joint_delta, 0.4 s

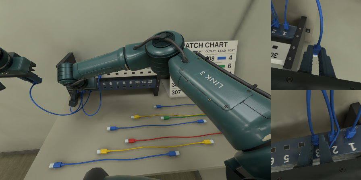R joints 102 -6 -113 68 -109 70 -86, 599 59 95, 62 -13 -78, 20 98 0, 13. L joints 118 51 -111 98 -91 62 -145, 575 240 200, 52 -12 -85, 23 97 0, 13. Torso joints 441. Base. Head -17 39. Camera 109 -26 445, 74 -23 -63, -30 -95 0

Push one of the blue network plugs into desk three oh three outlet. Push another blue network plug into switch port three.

R506505497525488502524494 L501500500501500500501494 B500500500
